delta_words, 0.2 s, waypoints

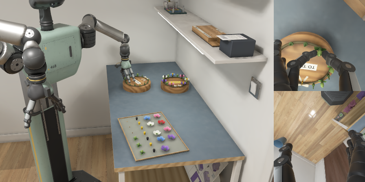R -361 551 896, 0 100 0, 60 0 80, 126, tips 0 -75 145, 23 74 147, 0 74 147, -23 74 147. L -96 857 1960, -1 100 0, -61 -1 79, 8, tips 0 14 144, 23 -89 140, 0 -12 146, -23 -88 140. Base. Camera 944, 0 45 89, 100 1 0

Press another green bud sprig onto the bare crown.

R right 0 tipaway 0 L left 1 down 2 tipaway 0 close 8t500496498i500500500m500504499r500500500 B500500500
